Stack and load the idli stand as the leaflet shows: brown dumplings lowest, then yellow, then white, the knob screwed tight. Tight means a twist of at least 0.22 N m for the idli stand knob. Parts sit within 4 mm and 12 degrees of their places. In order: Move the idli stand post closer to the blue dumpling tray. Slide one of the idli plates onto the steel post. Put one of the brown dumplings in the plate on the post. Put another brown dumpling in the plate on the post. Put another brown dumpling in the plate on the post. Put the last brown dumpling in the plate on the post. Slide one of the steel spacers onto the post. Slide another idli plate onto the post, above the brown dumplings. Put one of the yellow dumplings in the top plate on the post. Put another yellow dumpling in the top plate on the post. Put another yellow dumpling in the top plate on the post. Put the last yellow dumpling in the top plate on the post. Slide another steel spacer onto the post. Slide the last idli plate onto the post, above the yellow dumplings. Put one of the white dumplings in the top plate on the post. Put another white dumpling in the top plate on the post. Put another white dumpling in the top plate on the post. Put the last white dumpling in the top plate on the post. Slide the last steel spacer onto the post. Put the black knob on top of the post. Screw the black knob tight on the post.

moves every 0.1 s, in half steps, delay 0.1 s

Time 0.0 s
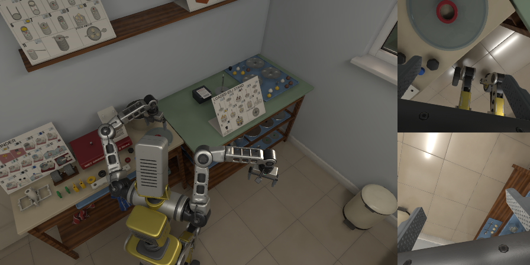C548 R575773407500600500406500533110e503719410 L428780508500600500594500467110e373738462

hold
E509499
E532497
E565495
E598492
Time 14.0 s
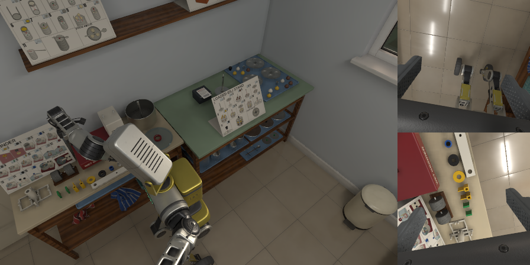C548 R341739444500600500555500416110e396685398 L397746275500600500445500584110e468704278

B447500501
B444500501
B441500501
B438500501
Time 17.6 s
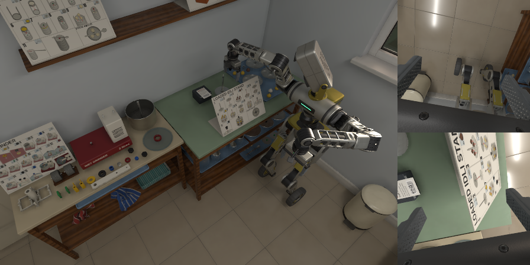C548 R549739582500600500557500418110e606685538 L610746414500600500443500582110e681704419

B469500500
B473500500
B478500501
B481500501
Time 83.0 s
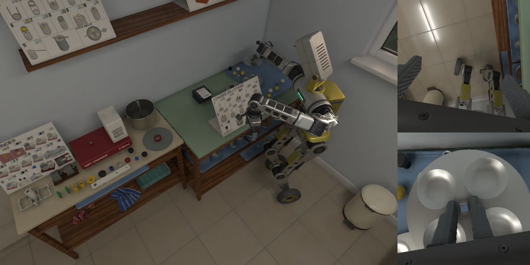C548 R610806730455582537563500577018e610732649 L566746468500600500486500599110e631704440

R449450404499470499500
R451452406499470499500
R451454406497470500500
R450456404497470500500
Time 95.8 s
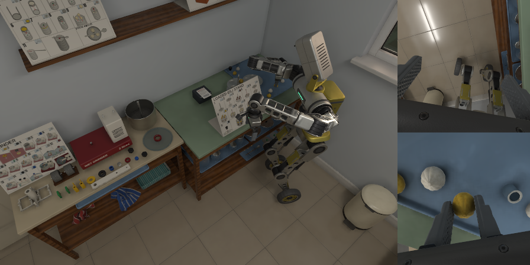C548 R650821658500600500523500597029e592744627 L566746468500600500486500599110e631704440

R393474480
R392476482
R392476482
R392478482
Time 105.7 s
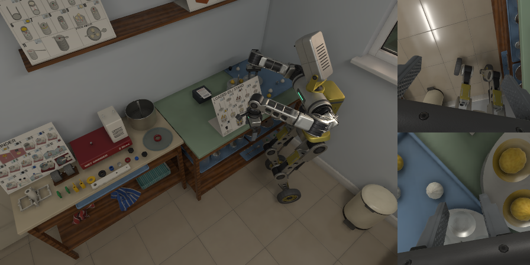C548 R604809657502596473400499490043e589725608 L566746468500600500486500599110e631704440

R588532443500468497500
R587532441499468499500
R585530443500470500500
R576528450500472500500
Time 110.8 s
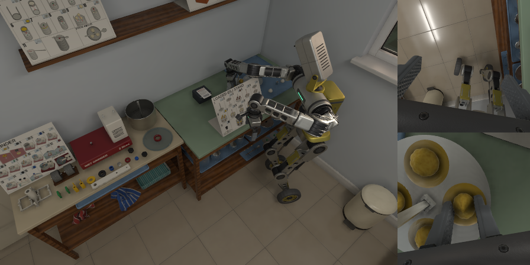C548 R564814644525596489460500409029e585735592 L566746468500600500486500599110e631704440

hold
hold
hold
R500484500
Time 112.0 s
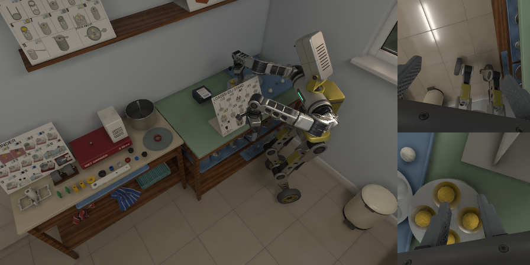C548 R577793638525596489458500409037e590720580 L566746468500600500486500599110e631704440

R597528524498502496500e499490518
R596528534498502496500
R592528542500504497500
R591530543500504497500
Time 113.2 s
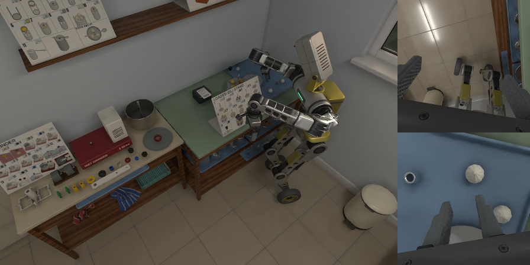C548 R638812663528595484453500412033e591723615 L566746468500600500486500599110e631705440

R587530548500504497500
R580528546
R570524540
R549516526
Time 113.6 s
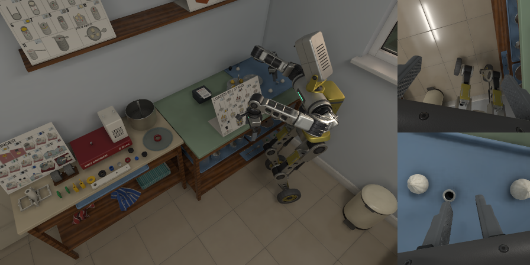C548 R656819673529594483451500413033e598729634 L566746468500600500486500599110e631705440

R522506509500502500500
hold
R499500499
hold
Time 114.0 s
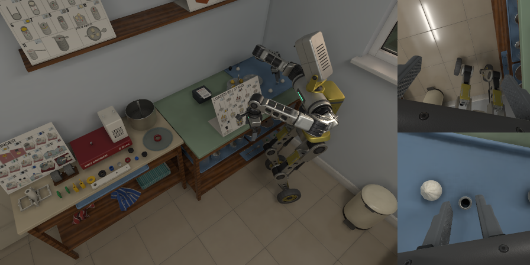C548 R661820675529594483450500413033e601732640 L566746468500600500486500599110e631705440

R499510501
R499528501501498499500
R500538500
R500536500
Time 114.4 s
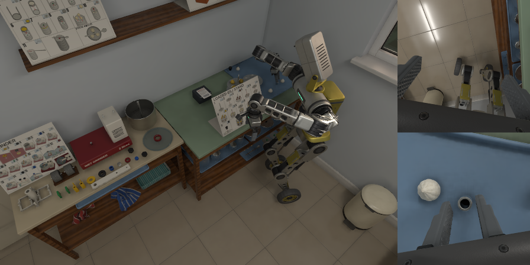C548 R660824675530594484451501413033e602733641 L566746468500600500486500599110e631705440

R500526500e508508512
R500516500e506502508
R500508500
hold
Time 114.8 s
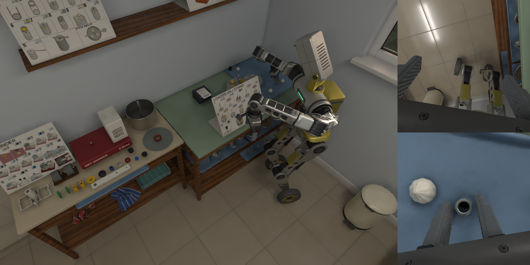C548 R660829675530594484451501413033e603735643 L566746468500600500486500599110e631704440

hold
R500500500500500500468
hold
hold
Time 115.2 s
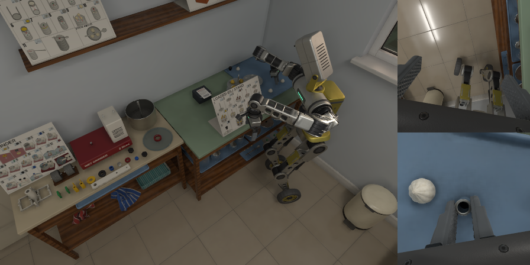C548 R660829675530594484451501413020e603735643 L566746468500600500486500599110e631704440

hold
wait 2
R493472499
R484444496500502500500
R454436488500504500500
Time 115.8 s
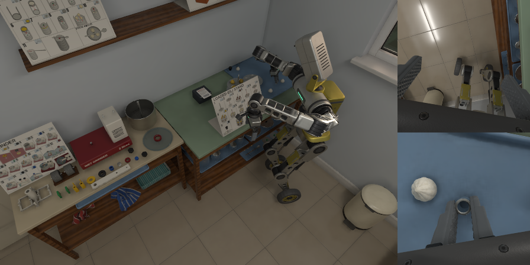C548 R659825675530594484451501413019e602734642 L566746468500600500486500599110e631704440

R426444480500506500500
R411452478499508499500
R407456477499508499500
R406458478500508500500e478480436
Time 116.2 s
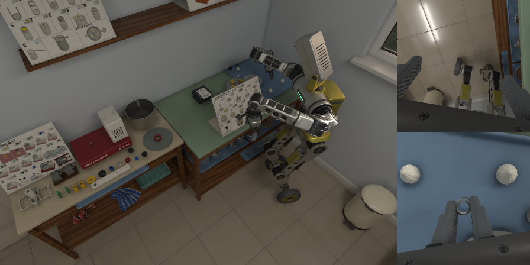C548 R644813671530594483447501415019e595729628 L566746468500600500486500599110e631704440

R406458478499508501500
R406458478499508501500
R404458477500508500500
R404460477499508499500
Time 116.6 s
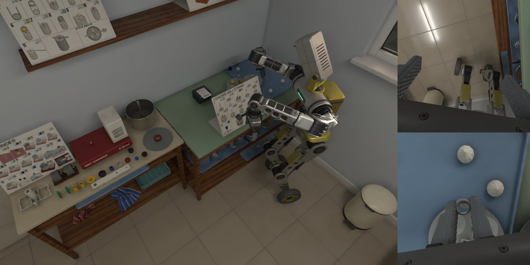C548 R623804667528594481442501419019e590725614 L566746468500600500486500599110e631704440

R406460478499508499500e496488461
R406460478500508500500e499486466
R407458477499508501500e500488473
R407458477499508501500e501492479
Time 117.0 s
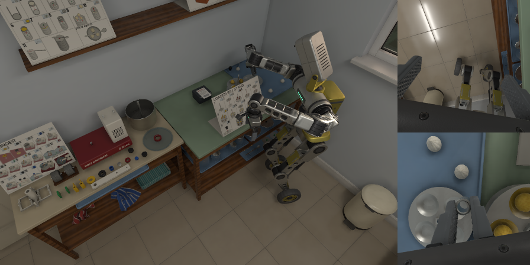C548 R605796662528594479438502422019e589723605 L566746468500600500486500599110e631704440

R406458478500506500500e499496486
R404460477500508500500e500498494
R409464478499508501500e500498503
R424480482499506501500e499504507
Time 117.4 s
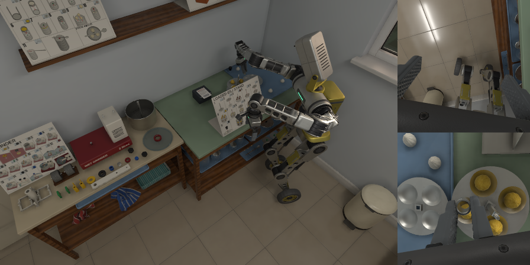C548 R582786657527594478433502426019e589722601 L566746468500600500486500599110e631705440

R444496487500504500500e498508509
R469504493
hold
hold
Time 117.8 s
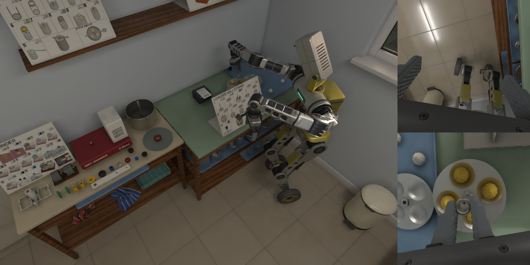C548 R572785654527593477431502427019e588723602 L566746468500600500486500599110e631704440

hold
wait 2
R501498501497500500500
R503500500
R503512500
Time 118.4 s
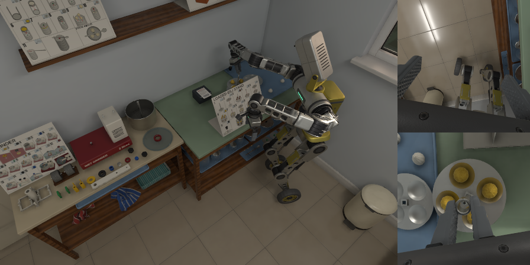C548 R572784654527593476431501427019e588723603 L566746468500600500486500599110e631704440

R500524500
R500532500
R500538500
R500546500
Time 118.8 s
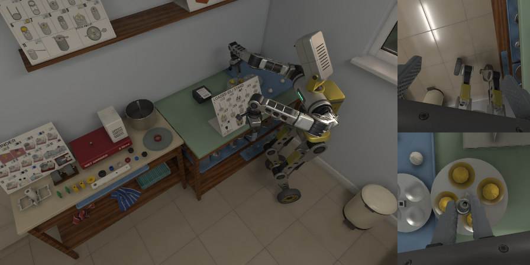C548 R572789654527593475431500427019e588725603 L566746468500600500486500599110e631704440

R500556500
R500564500
R500564500e495528512
R500550500e498520509
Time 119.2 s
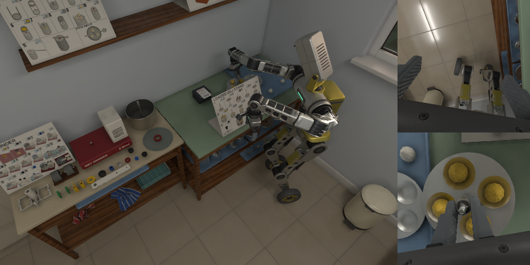C548 R572799654527593475431501427019e586732604 L566746468500600500486500599110e631704440

R500530500
R500514500
hold
hold
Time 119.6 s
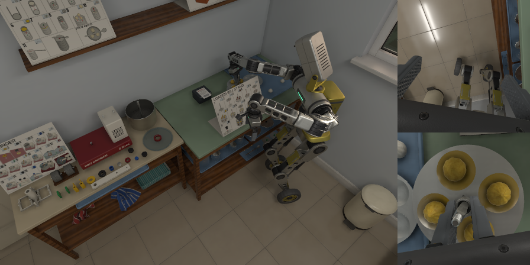C548 R572808654527593476431501427019e586735605 L566746468500600500486500599110e631705440

hold
R500500500499500501512
hold
hold
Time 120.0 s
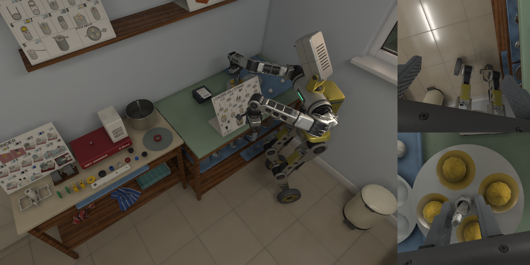C548 R572808654526593475431500427031e586735605 L566746468500600500486500599110e631704440

hold
R492490509
R478474524
R489470541503504503500
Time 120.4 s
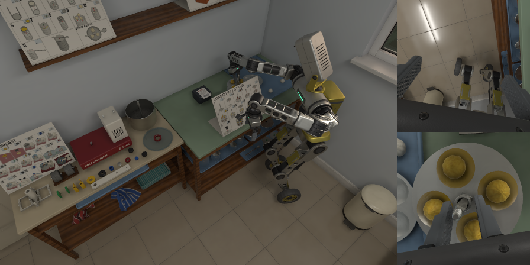C548 R571807656526593475431500427031e586735606 L566746468500600500486500599110e631704440

R524478560509510508500
R555492564513512512500
R570504559516512515500e506476508
R579512553516512515500e506478511
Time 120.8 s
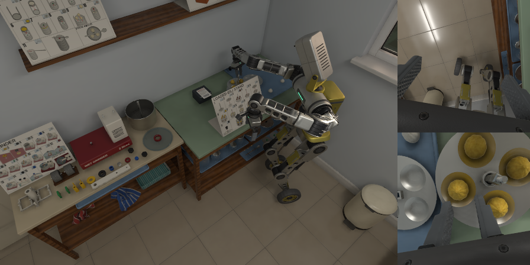C548 R577803668518596480426500432031e588733612 L566746468500600500486500599110e631704440

R581514551515512514500e508484515
R581518548516512512500e508490521
R580522546516512512500e509492525
R578528548516512509500e511496532
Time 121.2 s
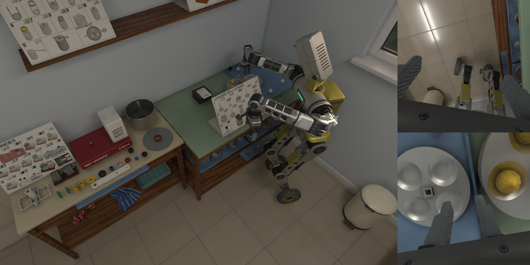C548 R595807678506599490421499439031e589729615 L566746468500600500486500599110e631705440

R575536545516512509500e511506538
R557548533512508508500e510516536
R530558517506504503500e507522528
R509548505e502522515
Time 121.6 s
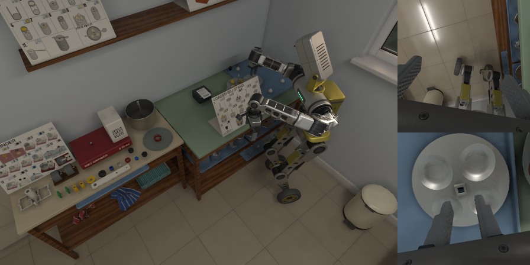C548 R608814686500600499417499445031e592730623 L566746468500600500486500599110e631704440

R501522501e500512506
R500504500501500501500e499504499
Re498500496
hold
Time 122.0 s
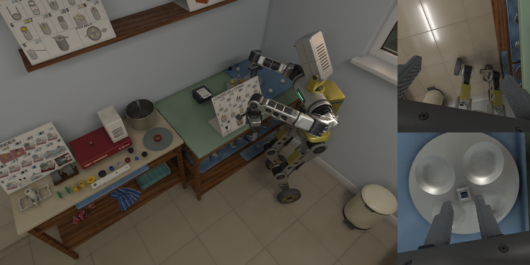C548 R609820687499600500416499445031e592733625 L566746468500600500486500599110e631704440

R500510500
R499526499
R499538499
R499536499
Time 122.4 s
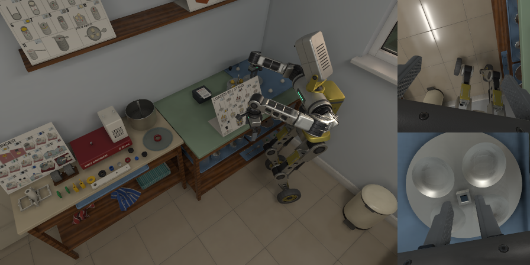C548 R609824687499600500416499445031e592735625 L566746468500600500486500599110e631704440

R500528500
R500516500
R500508500
hold
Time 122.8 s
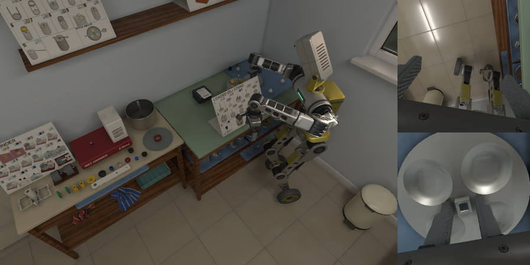C548 R609829687499600500416500445031e592738627 L566746468500600500486500599110e631704440

hold
R500498500501500499469
hold
R500500500
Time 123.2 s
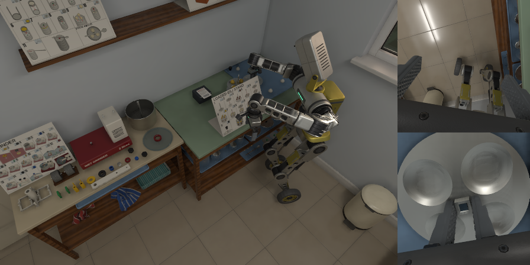C548 R609829687500600500416500445022e592738626 L566746468500600500486500599110e631704440

hold
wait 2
R500468500
R497434497499502499500
R491408492500506500500e498448473
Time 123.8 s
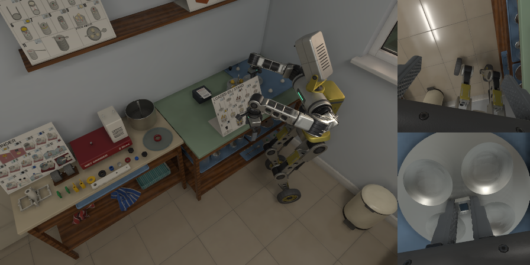C548 R609827687500600501416500445019e592737626 L566746468500600500486500599110e631704440

R484398485500510500500e497442462
R476394478500514500500e495448452
R469398474500516500500e495458449
R463404469500520500500e498460446
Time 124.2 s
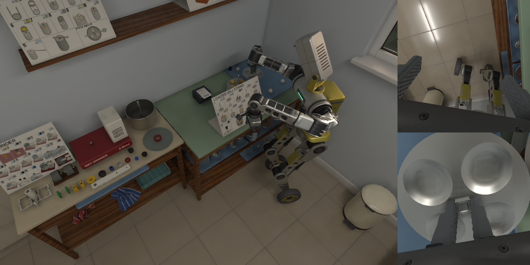C548 R606809685500600501413500450019e591726617 L566746468500600500486500599110e631704440

R458408463500522500500
R449416455500522500500
R440430447500522500500
R431450439500524500500
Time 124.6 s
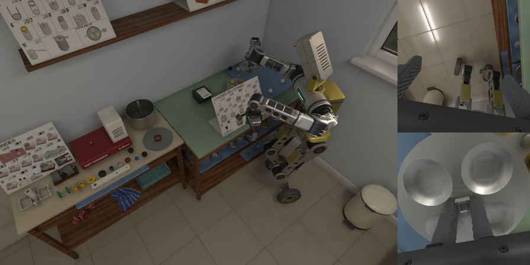C548 R597786676500600501406500466019e590719605 L566746468500600500486500599110e631704440

R424468432500524500500
R418486430497522500500e499508436
R421502432499520501500e499512445
R443526450500514500500e497520459
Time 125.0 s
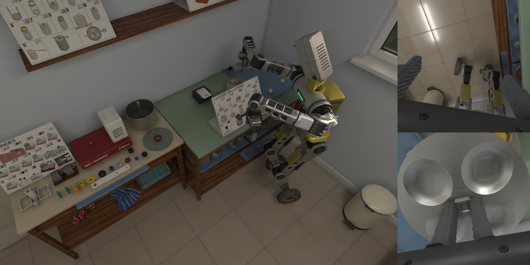C548 R583778664500600501402501480019e590719590 L566746468500600500486500599110e631704440

R468542470500508500500
R485532489
hold
hold
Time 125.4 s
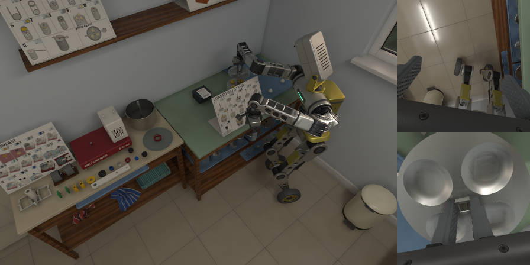C548 R572785654500600501401501490019e589724584 L566746468500600500486500599110e631704440

hold
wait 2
R503512500
R503524500
R501534501
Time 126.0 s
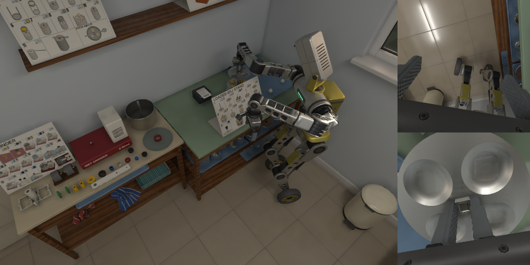C548 R572786654500600501401500489019e589724584 L566746468500600500486500599110e631704440

R500538500
R501546499
R500552500
R500546500
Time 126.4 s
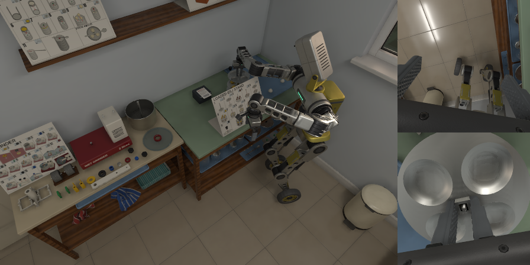C548 R572794654500600501401500489019e587728584 L566746468500600500486500599110e631704440

R501534501
R501516499
R501504499
hold
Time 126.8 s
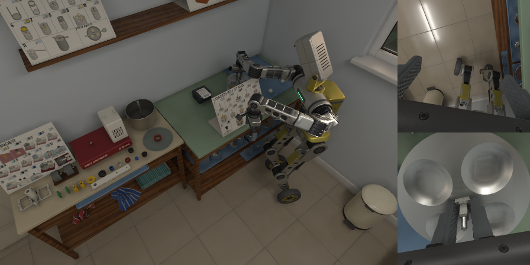C548 R572802654500600501401500489019e586733585 L566746468500600500486500599110e631704440

hold
R501500501500500500511
hold
R500500500
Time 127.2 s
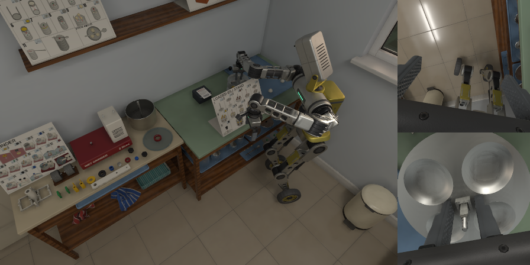C548 R572802654500600501401500489030e586733585 L566746468500600500486500599110e631704440

hold
R498490511
R497472535e500480535
R516462553500494500500
R550466557500484500500
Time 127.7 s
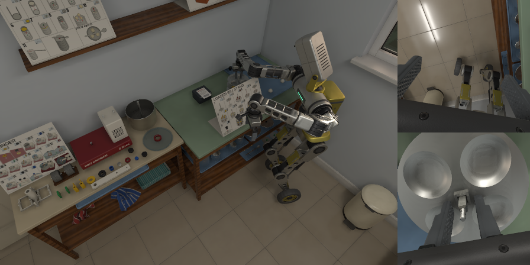C548 R572799658500600501401500489030e586731588 L566746468500600500486500599110e631704440

R578476551500478500500
R594490540499474501500
R599504531500472500513e507480537
R600514524500470500500e507482537
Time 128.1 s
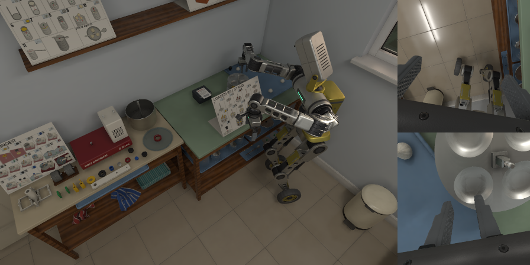C548 R587794669499600500403500475030e587726597 L566746468500600500486500599110e631704440

R601520520500470500500e507488542
R601524520500472500500e509492549
R600528519500472497500e512496555
R598530517500470497500
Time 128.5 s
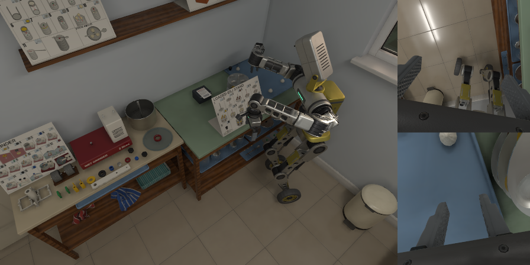C548 R606797673499600500410499457043e589723607 L566746468500600500486500599110e631704440

R598532515500470500500
R598534515500472500500
R598536515501472499500
R597538516501472499500
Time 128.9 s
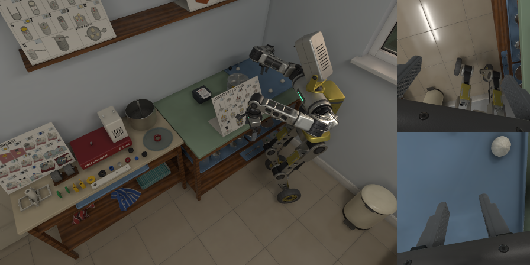C548 R627804676499600500421499439043e593723621 L566746468500600500486500599110e631705440

R598538515500472500500
R598536515500470500500
R598536515501470499500
R597536513501472499500
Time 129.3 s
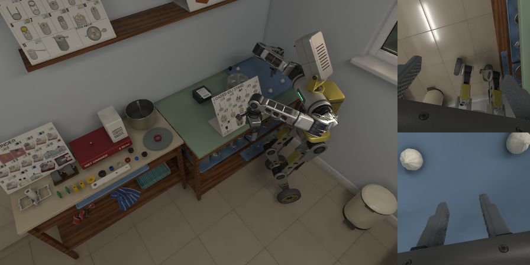C548 R651813680499600500438499422043e602726639 L566746468500600500486500599110e631705440

R590534515501474499500
R578528512500476500500
R556520508500484500500
R524508503
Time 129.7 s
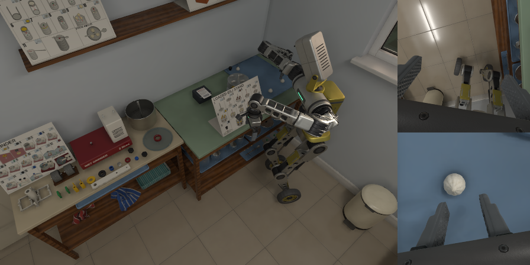C548 R671820683499600500454499411043e614732653 L566746468500600500486500599110e631705440

hold
hold
R500500500
R500504500
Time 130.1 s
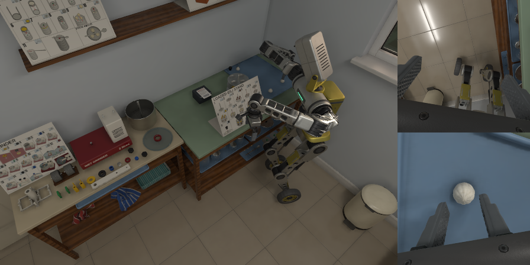C548 R674821683499600500457500410043e617733655 L566746468500600500486500599110e631705440

R500518500
R499532499500500497500
R500538500
R500534500501500499497
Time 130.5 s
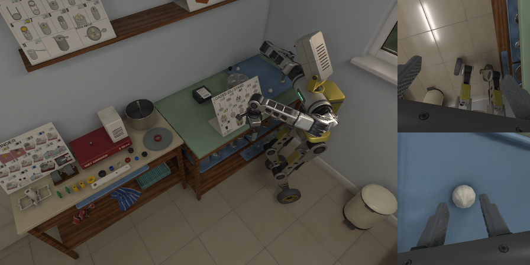C548 R674825683500600500457500410043e618734656 L566746468500600500486500599110e631705440

R500522500501500501496
R499510499
R500504500500500500497
hold
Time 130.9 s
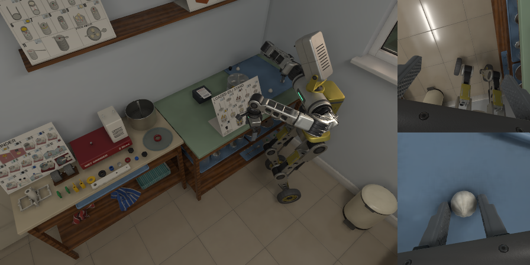C548 R674830683500600500457500410039e620735657 L566746468500600500486500599110e631705440

R500500500500500500497
hold
hold
R493470499500498500497
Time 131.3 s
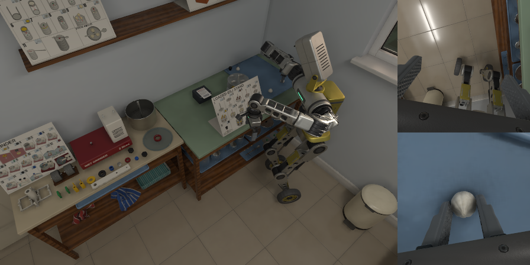C548 R674830683500600500457500410034e620735657 L566746468500600500486500599110e631705440

R480442495500494500500
R449436488500488500500
R417444483500482500500e435462435
R403452481499478499497e436458425
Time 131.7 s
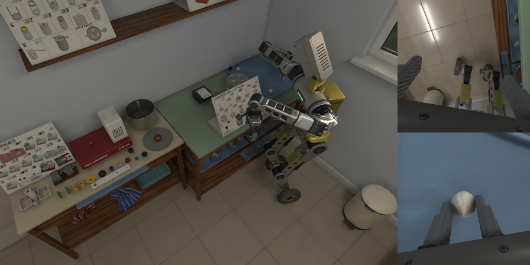C548 R668821682500600501461501408032e613731651 L566746468500600500486500599110e631705440

R402456480499478499496e442464419
R400460478499476501508
R397460479499476501500
R397460479499478501508
